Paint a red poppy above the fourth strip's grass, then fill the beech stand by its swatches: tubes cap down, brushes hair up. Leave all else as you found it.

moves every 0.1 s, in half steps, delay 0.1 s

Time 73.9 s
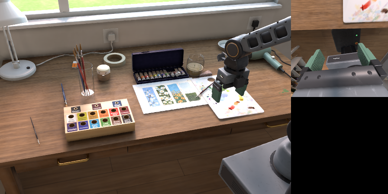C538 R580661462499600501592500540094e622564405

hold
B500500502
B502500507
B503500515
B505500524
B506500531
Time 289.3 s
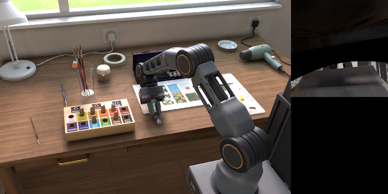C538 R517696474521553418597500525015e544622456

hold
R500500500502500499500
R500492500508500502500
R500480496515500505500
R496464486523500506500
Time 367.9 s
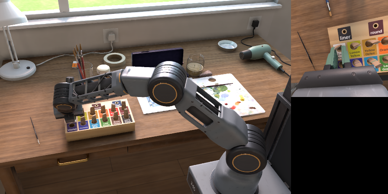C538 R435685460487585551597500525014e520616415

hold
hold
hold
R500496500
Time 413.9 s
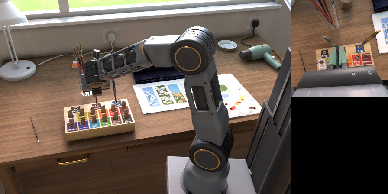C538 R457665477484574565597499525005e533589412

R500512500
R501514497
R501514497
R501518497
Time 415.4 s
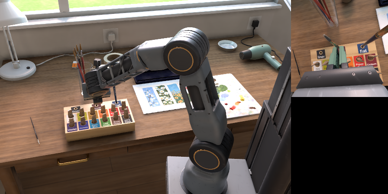C538 R457674477484574565597500525005e530591414

hold
hold
hold
hold
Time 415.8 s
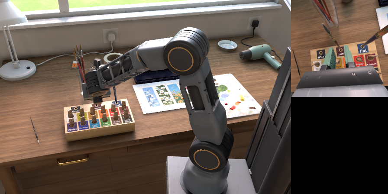C538 R457674477484574565597500525026e530591414

R501500497
R502496489
R505492478
R507488460497494499500
R505490442494486499496
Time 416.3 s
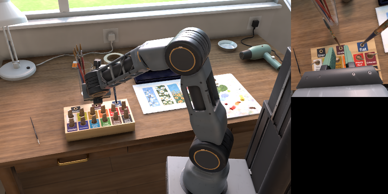C538 R458673474483574565597500525026e532590412

R497496428485468495500
R485508422477452491500
R478514421475442487500
R477516420476436485500
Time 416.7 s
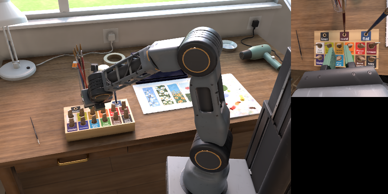C538 R457673459472582550587500549022e539587408

R476516423478434481500
R476516430479434478500
R473516439480434477500
R472514449484434475500
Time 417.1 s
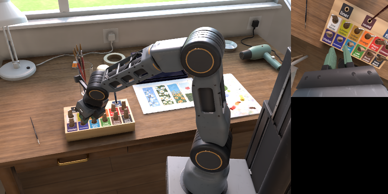C538 R452676443468592523555499583022e536588408

R471514459487434473500
R469514467490436470500
R469514477493436471500
R468514483499436472500
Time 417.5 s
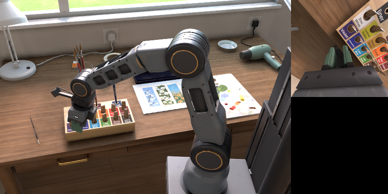C538 R446679435482598503511499599022e525592411

R468514487501434473500
R467514490506436472500
R467512493509436473500
R467512493511436474500
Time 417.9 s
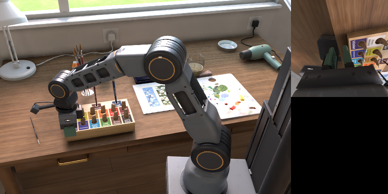C538 R439682432502600501464499593022e512599412

R467512493515436476500
R465512494519436478500
R461512499520436480500
R458512506522436483500
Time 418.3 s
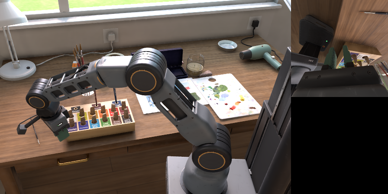C538 R432684431515597517426500567022e501607409

R455510515525438486500
R450510523527438490500
R445510533528436492500
R442510540528434496500
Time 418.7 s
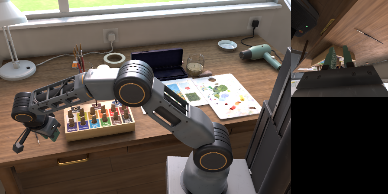C538 R422687435511590541404500527022e495614407

R439508546529436500500
R437510550528436503500
R438510552528438506500
R444510550524442508500
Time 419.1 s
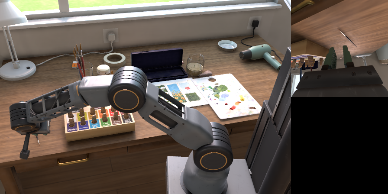C538 R409689444488579560402500480022e493617408

R459506536517456508500
R475504524512472507500
R489500512506486506500
R496500505
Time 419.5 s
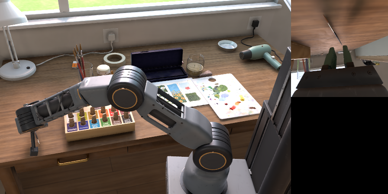C538 R401690451468571563411501454022e493617410

hold
hold
R499512506500498500496
R499524510
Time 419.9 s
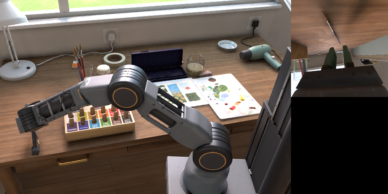C538 R401690451467571562412500453022e493617410

R501532509
R499528503
R500522500
R500516500
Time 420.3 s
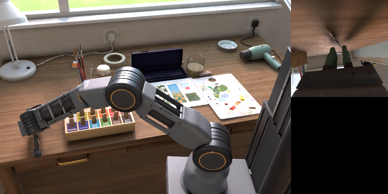C538 R401696453466571562412500452018e491620411

hold
hold
R500506500
R500504500499500498482
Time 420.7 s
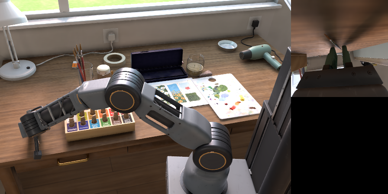C538 R401696453466570562412500452017e491620411

hold
hold
hold
hold
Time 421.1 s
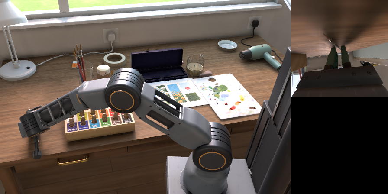C538 R400696453466571562412500452004e491620411

hold
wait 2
R501486502
R504468502496500498500
R507442503482502490500
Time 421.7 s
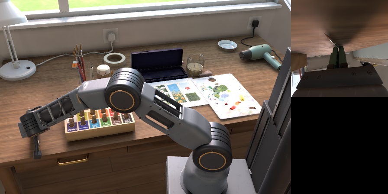C538 R401695453466571562412500452003e492618411

R513428501464502481500
R516422499449502473500
R519420497443506470500
R524426496442514473500
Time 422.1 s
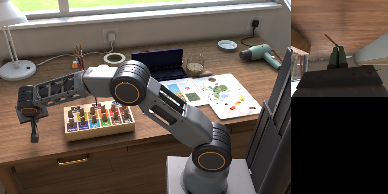C538 R404680453479589541411500454003e494616416

R529434500448526479500
R533444507457542485500
R538452511464554488500
R539456513467560493500
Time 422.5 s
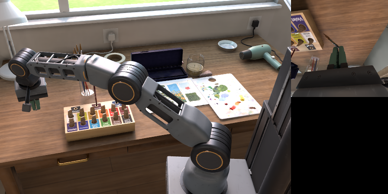C538 R410667454496599509403499475003e492622423

R539458513469564496500
R538460514469566501500
R536460515472564504500
R536458515472564508500
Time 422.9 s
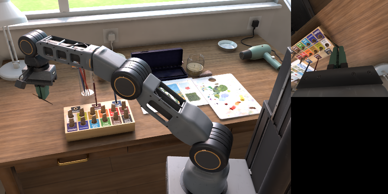C538 R418658456496599488402499521003e498618428

R535458513473564510500
R533458514474564515500
R530458516476564518500
R529460519479564519500
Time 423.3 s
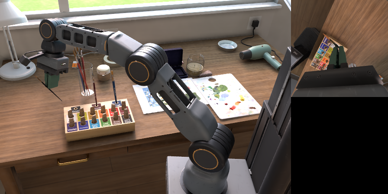C538 R425649459478594474423499563003e510605429

R527464520483566518500
R525472520489566519500
R524480518493566519500
R519490519496566517500
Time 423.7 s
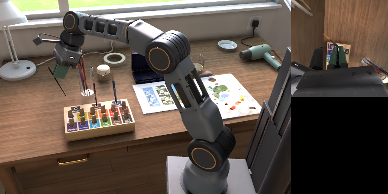C538 R431642464453586480461500592003e524595423

R517500520497568514500
R515508516500568512500
R514514515501570509500
R513516513503572508500
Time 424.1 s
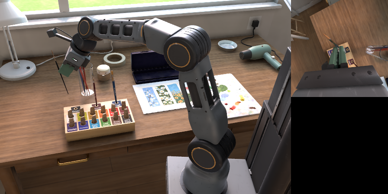C538 R434643467441581506509500600003e533590416

R510518512504570507500
R508518509504568507500
R507516507504566507500
R508516505506564506500
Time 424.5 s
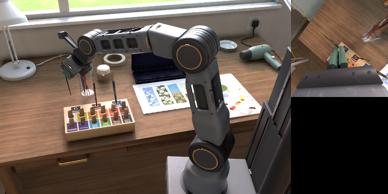C538 R436647470447577536556500583003e535589412

R506516506505564504500
R504516507508566505500
R503516508508568505500
R502524503508558505500
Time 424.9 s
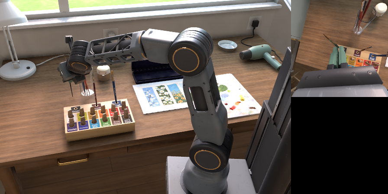C538 R438650471467574559587500548003e528591411

R502534503507540503500
R501538502503522501500
R500532500
R500520500
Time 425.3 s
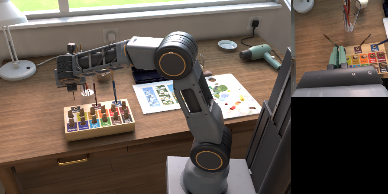C538 R438657471483571568597500525003e522594412

hold
hold
R500502500
R501510497
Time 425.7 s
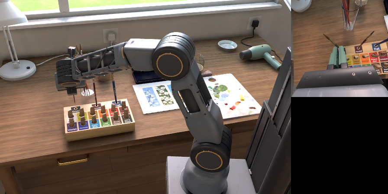C538 R438659471483572568597500525003e522594412

R501520494
R502524492
R500524493497502499500
R499518498
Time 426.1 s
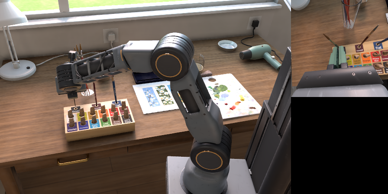C538 R438663470483572567597500524003e521594412

R499512506
R499508510
R499508510
R499510503
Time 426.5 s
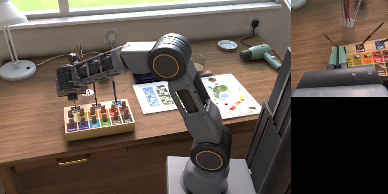C538 R438666471484572567597500524003e519595413

R501512497
R501514497
R500514500
R500520500
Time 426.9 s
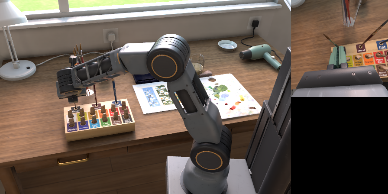C538 R438668471483572567597500524003e518596414

R501526497
R501526497
R501522497
hold
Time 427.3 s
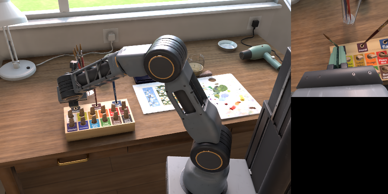C538 R438673471483572567597500524003e517597414

R500506500
hold
hold
R500498500500500500523
hold
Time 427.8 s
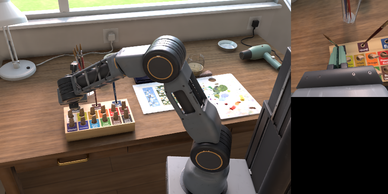C538 R438674471484572567597500524003e516597414

hold
hold
hold
hold
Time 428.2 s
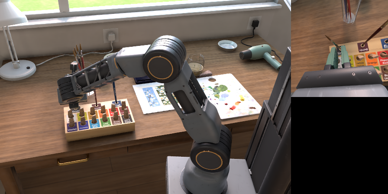C538 R438674470483572567597500524022e516597414

hold
R502498492
R506492480
R509484463497500499500
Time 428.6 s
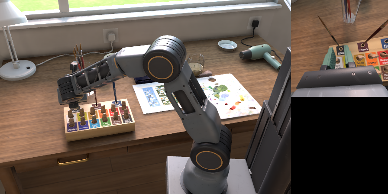C538 R438674469483572567597500524026e517596413

R512474452492500498524
R514458448481500496500
R515444450468500492500
R512438452462500489500
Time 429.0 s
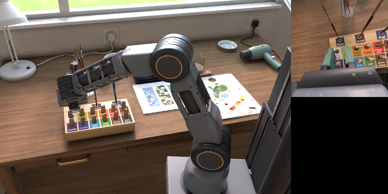C538 R441667460485579560597500524026e524592410

R509440456460500490500
R507454467468500492500
R503468479480500494500
R501486490489500498500
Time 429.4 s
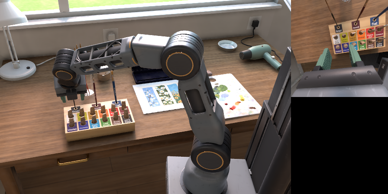C538 R443656451490591539597500524050e527591409

hold
hold
hold
hold
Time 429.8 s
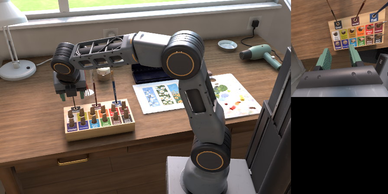C538 R443655450491593536597500524050e527591410

hold
hold
hold
hold
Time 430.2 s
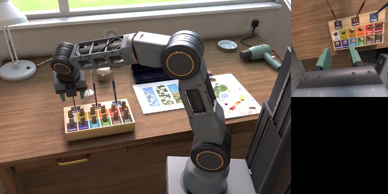C538 R443655451491593536597500524050e527591410

hold
hold
hold
hold
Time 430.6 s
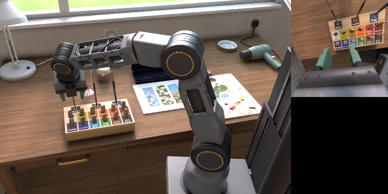C538 R443655451491593536597500524050e527591410

done
